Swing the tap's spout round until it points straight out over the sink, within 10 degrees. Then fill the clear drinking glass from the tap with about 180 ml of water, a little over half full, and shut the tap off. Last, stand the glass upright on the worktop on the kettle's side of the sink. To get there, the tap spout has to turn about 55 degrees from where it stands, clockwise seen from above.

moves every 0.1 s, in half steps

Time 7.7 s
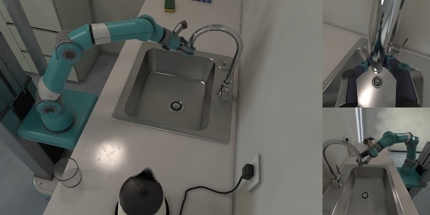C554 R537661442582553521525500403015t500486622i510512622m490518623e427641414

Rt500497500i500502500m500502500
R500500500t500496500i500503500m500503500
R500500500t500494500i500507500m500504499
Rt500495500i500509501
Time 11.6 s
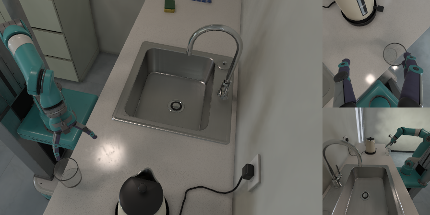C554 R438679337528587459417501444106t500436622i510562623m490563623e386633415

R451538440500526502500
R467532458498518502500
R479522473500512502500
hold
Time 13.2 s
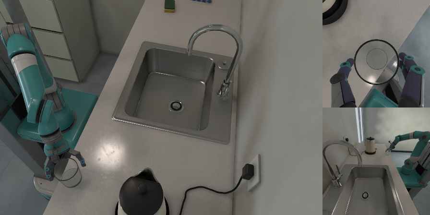C554 R429701328521587455410500457092t500446623i510552623m490552623e390632409

R500514500t500503500
Rt500503500
R500500500t500501500i500500499m500500499
Rt500505501i500495501m500495501
Rt500501500i500497500m500497500
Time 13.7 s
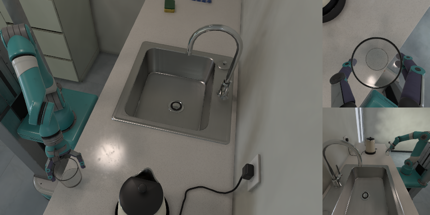C554 R429703328521587455410500457083t500450623i510548623m490548623e391632409

Rt500509499i500489500m500489500
Rt500510499i500489500m500489500
Rt500509499i500490500m500490500
Rt500502500i500498500m500498500
Rt500512501i500489500m500489500
Rt500525498i500480498m500480498
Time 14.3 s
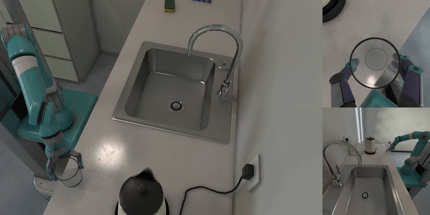C554 R429703328521587455410500457070t500456623i510541623m490540623e391632409

Rt500532496i500475497m500475497
Rt500531495
Rt500533493i500472495m500472495
hold
Ri500471495
R500498500
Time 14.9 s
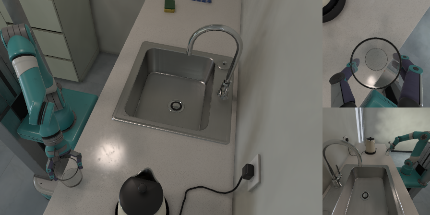C554 R429703328521587455410500457068t500458622i510541623m490540623e391632409

R500488500
R502476502
R509456511500496500500
R521440525500490500500
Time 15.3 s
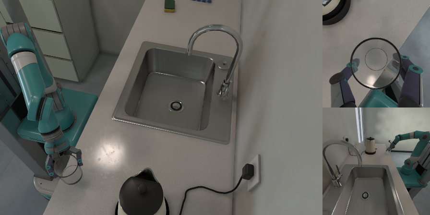C554 R430697329522587456411500455068t500458622i510541623m490540623e390632411

R543452547500478500500
R562476568500468500500
R573492579500462500500
R575498581500460500500
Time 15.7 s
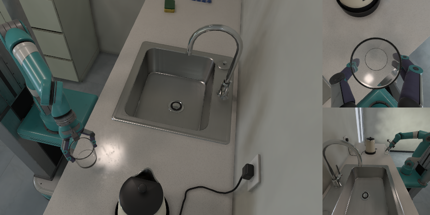C554 R444692343531587461423499436068t500458622i510541623m490540623e385633415

R573502581502460498500
R573502579502460498500
R573502581502460500500
R575502581500460500500
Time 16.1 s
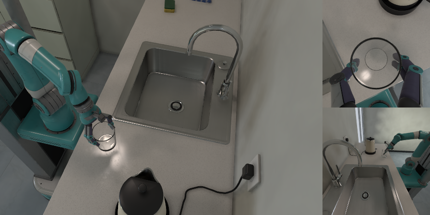C554 R459692360540587472443499417068t500458622i510541623m490540623e382633412

R577502582500460498500
R577500582502460498500
R577500584502462498500
R579502584502464498500
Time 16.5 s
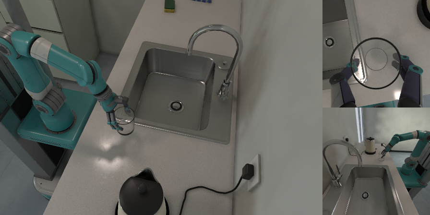C554 R475693377546587484468499405068t500458622i510541623m490540623e386632407

R579502584502466500500
R579500584500468500500
R578500586500470498500
R577502584502472498500
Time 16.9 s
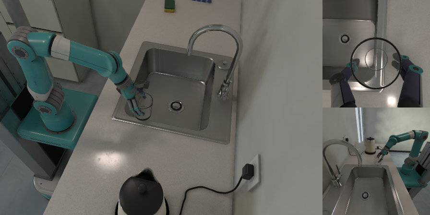C554 R492693395548587494489499401068t500458622i510541623m490540623e398632404

R577502584502474498500
R579504584502476498500
R579512584500478498500
R577522582500478498500
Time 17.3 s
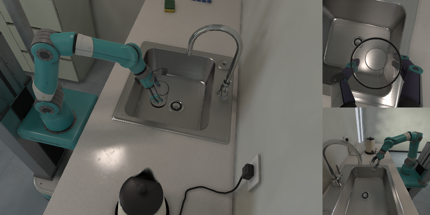C554 R508695412549587502506499400068t500458622i510541623m490540623e413635406

R573536577502480498500
R570550573502484498500
R564564568500486498500
R559574563500488498500
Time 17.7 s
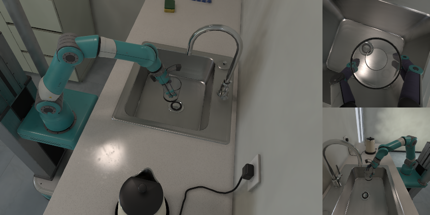C554 R522706427548587508517499401068t500458622i510541623m490540623e429642411

R553582559502490498500
R550588554502490500500
R545594548500492500500
R539596541500494498500
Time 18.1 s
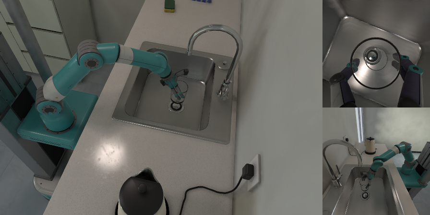C554 R532724438547588511523500403068t500458622i510541623m490540623e443653416

R529592530500496498500
R520582518500496498500
R511558511
R505536507
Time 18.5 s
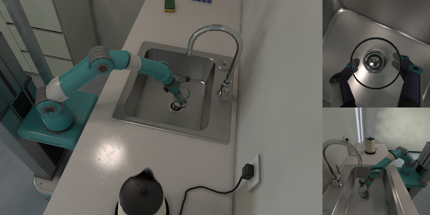C554 R536739442548587512525499403068t500458622i510541623m490540623e450662420

R502516502
hold
hold
hold
R498502500
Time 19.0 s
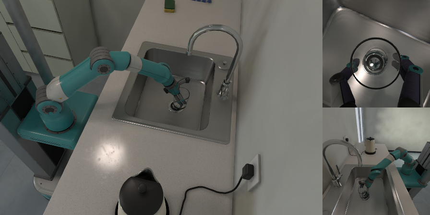C554 R536740442548587512525499403068t500458622i510541623m490540623e451663420

R498510500
R500518500
R500524498
R500520498
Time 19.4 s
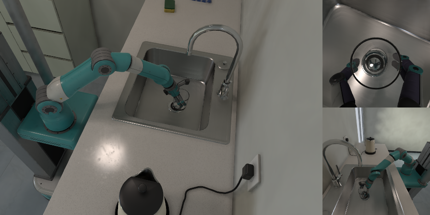C554 R536744442548587512525499403068t500458622i510541623m490540623e452665420

R498514500
hold
R498504500t500525497i500478497m500479497
Rt500508500i500492500m500493500
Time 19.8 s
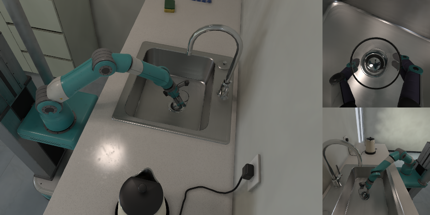C554 R536746442548587512525499403068t500458622i510541623m490540623e453665420

Rt500499500i500501500m500501500
Rt500498500i500502500m500502500
Rt500498500i500503500m500503500
Rt500497500i500504500m500504500
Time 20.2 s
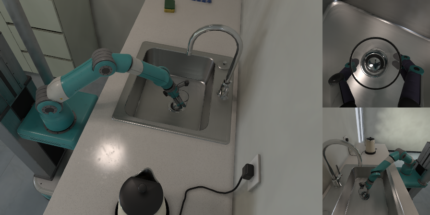C554 R536746442548587512525499403074t500455622i510543623m490543623e453665420

Rt500491500i500509500m500509500
Rt500493500i500506500m500507500
Rt500496500i500504500
hold
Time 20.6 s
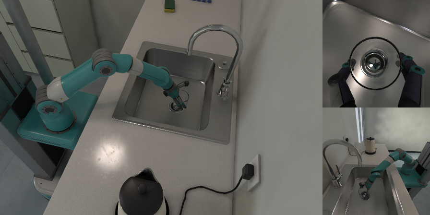C554 R536746442548587512525499403088t500448622i510550623m490550623e453666420

hold
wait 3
R500488500t500494501i500506500m500507500
R500474500
R500450500m500505500
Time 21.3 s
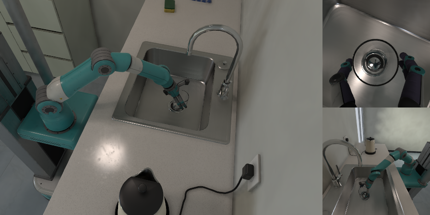C554 R536743442548587512525499403098t500443623i510556623m490556623e452664420

R502428498t500505500i500495500m500495500
R505406489503502494500t500515500i500488500m500488500
R509398475504506486500m500488500
R513396459507508477500i500489500m500489500
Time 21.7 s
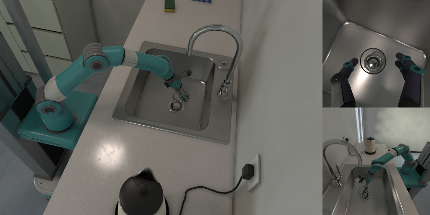C554 R537723439554583512523500403076t500455623i510546623m490546623e447657418

R518402450507510471500i500489500m500488500
R528406447506510468500t500502500i500489500m500488500
R540410448506512468500t500504500i500489500m500488500
R556418452506512466500t500506500i500488500m500488500
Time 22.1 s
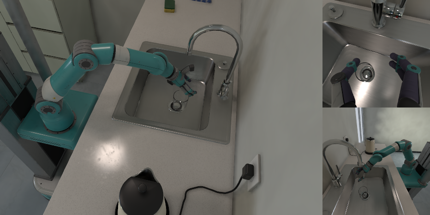C554 R544703428572568511515500401059t500459623i510533623m490533623e440650412

R568424456504510466500t500508500i500488500m500488500
R579432461504508466500t500509500i500488500m500488500
R583440463504508466500t500509500i500489500m500493500
R578450467502508470500t500511500i500494500m500494500
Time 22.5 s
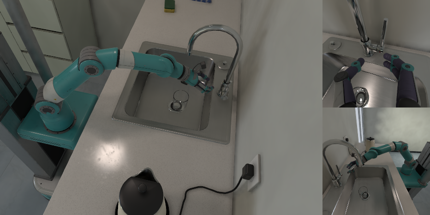C554 R561689419586550508509500400037t500469623i510520624m490521623e445654409

R568458474501506474500t500512500i500496500m500496500
R548470482502504482500t500504499m500498499
R530482487501502488500t500508498i500492498m500492498
R515490496t500505500i500499500m500499500
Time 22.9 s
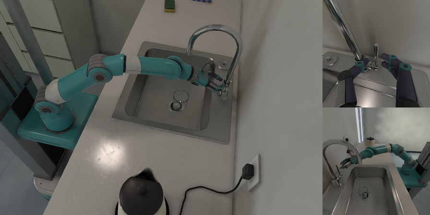C554 R570683416592540506507500400022t500478622i510515623m490516622e452661408

Rt500507498i500496498m500496499
Rt500513496i500492497m500492497
Rt500501500i500502500m500502500
R502502500t500499502i500503502m500502502
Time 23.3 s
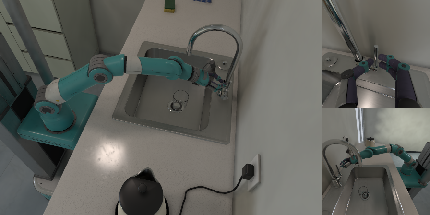C554 R570683416592539506507500400011t500486620i510512622m490513621e452662408

R510506499500500496500i500505502m500504502
R522510501501500492500
R538516502502500486500
R546518503500500482500
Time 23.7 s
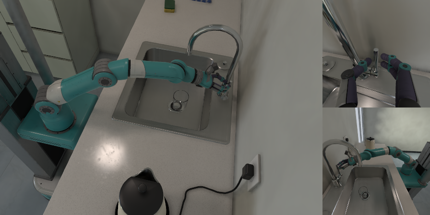C554 R576685416594533506507500400018t500483622i510516623m490515623e456667408

R542518503500500484500
R530512502501500488500
R516506502
hold
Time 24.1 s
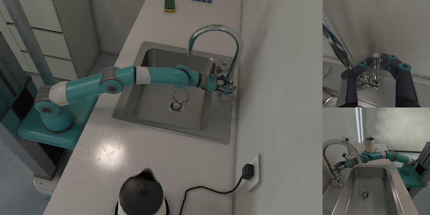C554 R581687417596526506507500400018t500483623i510516623m490515623e461677409

hold
Rt500505500i500496500m500496500
Rt500506500i500495500m500495500
Rt500506500i500495500
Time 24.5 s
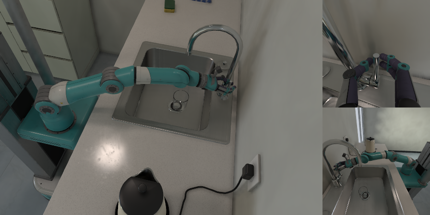C554 R581687417596526506507500400010t500487623i510513623m490512623e461677409

Rt500506500i500495500m500495500
Rt500506500i500495500m500495500
Rt500506500i500495500m500495500
Rt500505500i500495500m500495500
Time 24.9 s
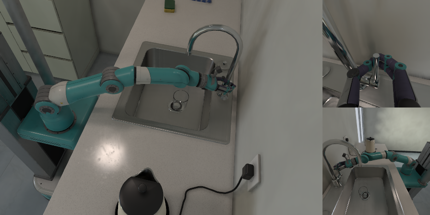C554 R581687417596526506507500400000t500494623i510507623m490507623e461677409

Ri500495500m500495500
Rt500504498i500498499m500498499
Rt500509495i500495497m500495497
Rt500514492i500492495m500492495
Rt500514491i500492495m500492495
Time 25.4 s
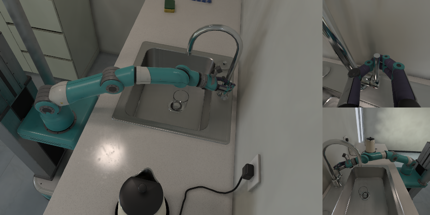C554 R581687417596526506507500400000t500497622i510503622m490503622e461678409

R494502499500500502500i500492496m500492496
R488502501500500504500t500513493m500491496
R482504502499500506500t500513493
R479506504499500508500i500493497
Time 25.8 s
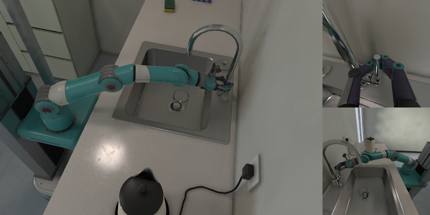C554 R580688418596528506507500400000t500498621i510502621m490503622e460674409

R481508504499498508500m500490495
R484510502499498508500
Rm500489494
hold
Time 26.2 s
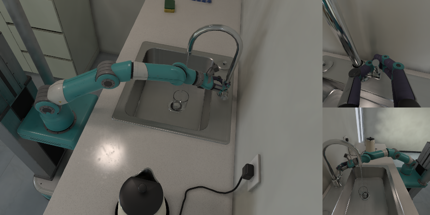C554 R577688418595532507507499400000t500498621i510502621m490504622e458670409

Rt500511494
hold
hold
hold
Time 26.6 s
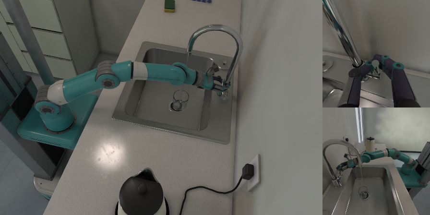C554 R577689418594532507507499400000t500498621i510502621m490503622e458670409

R500500500500500500500m500489494
hold
hold
hold
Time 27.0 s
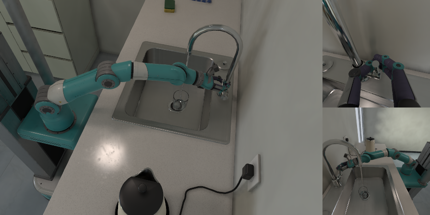C554 R577688418594532507507499400000t500499621i510502621m490503622e458671409

R500500500
hold
Rm500489494
Rm500491496
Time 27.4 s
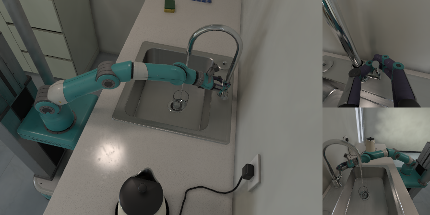C554 R577688418594532507507499400000t500499621i510502621m490503622e458671409

R500500500t500510494
Rm500492496
hold
Ri500493497
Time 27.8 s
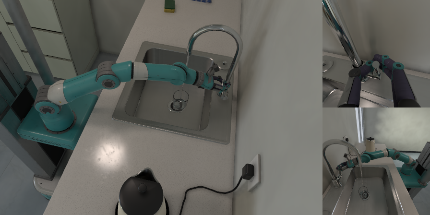C554 R577688418594532507507499400000t500499621i510502621m490503622e458671409

Rt500509494i500494497
Rt500504497i500497498m500496498
Rt500499500i500501500m500501500
Rt500497500i500503500m500503500
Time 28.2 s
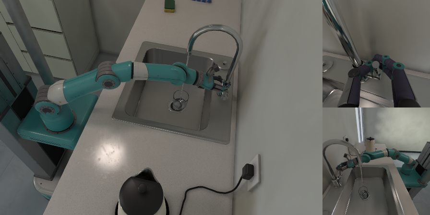C554 R577688418594532507507499400000t500498621i510503621m490504622e458671409

Rt500496500i500504500m500504500
Rt500488500i500511501m500510500
Rt500487501i500512502m500513501
Rt500489501m500509501
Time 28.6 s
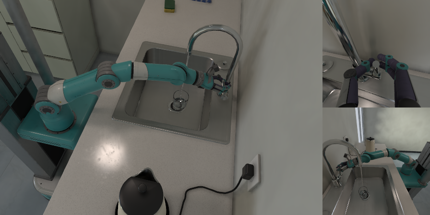C554 R577688418594532507507499400009t500488621i510511622m490512622e458671409

hold
R492496499500500502500
R478490497501500506500
R464490498501500510500
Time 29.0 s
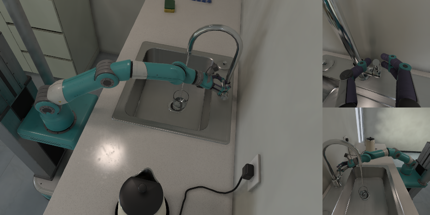C554 R575688418594534507508500400019t500482622i510516623m490516623e456668409

R460500497501500512500
R464508502499500512500
R469508508499500510500
R476506515499500508500
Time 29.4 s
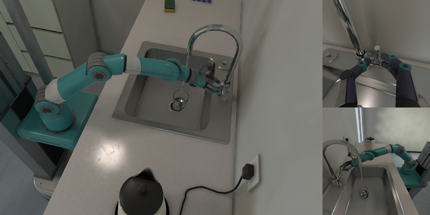C554 R567688419591541507508500400019t500482622i510516623m490516623e450660409

R484504520499500506500
R492502519
R497500510500500502500
hold
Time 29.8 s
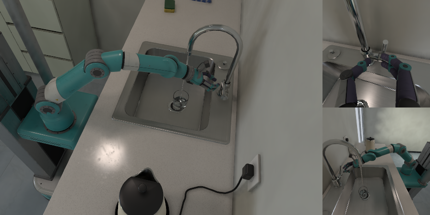C554 R565689422590543507508500400019t500482622i510516623m490516623e449658411

hold
R500500500
hold
hold
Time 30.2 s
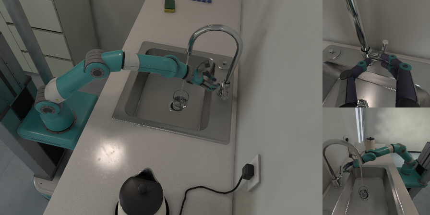C554 R565689422590544507507500400019t500482622i510516623m490516623e449658411

hold
hold
hold
hold
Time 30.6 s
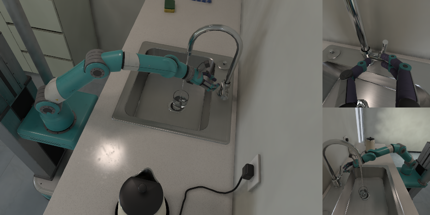C554 R565689422590544507508500400019t500482622i510516623m490516623e449658411

hold
hold
hold
hold
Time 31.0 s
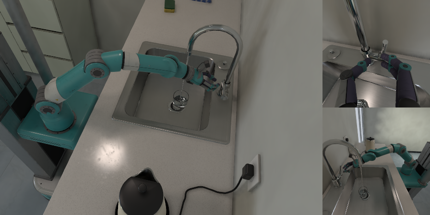C554 R565689422590544507508500400019t500482622i510516623m490516623e449658411

hold
hold
hold
hold
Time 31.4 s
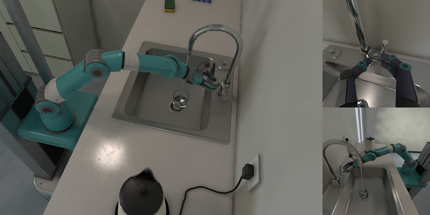C554 R565689422590544507508500400019t500482622i510516623m490516623e449658411

hold
hold
hold
R502500500
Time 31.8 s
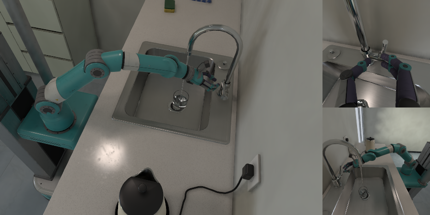C554 R565689422590544507508500400019t500482622i510516623m490516623e449658411

R514494500500500498500
R528490499500500496500
R532492498501502494500
R529492495501502494500
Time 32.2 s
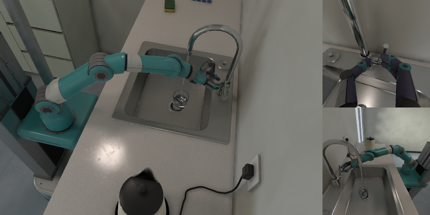C554 R569688422591542506507500400019t500482622i510515622m490516623e453663411

R527494495501500494500t500501501
R525496495501500494500
R521498496i500503501
R516500498500500496500i500504502
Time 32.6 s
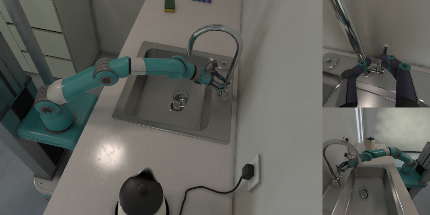C554 R574687421592539506506500400017t500483623i510513622m490516623e456669411

hold
Ri500508503
R504502498i500510504
Ri500512504
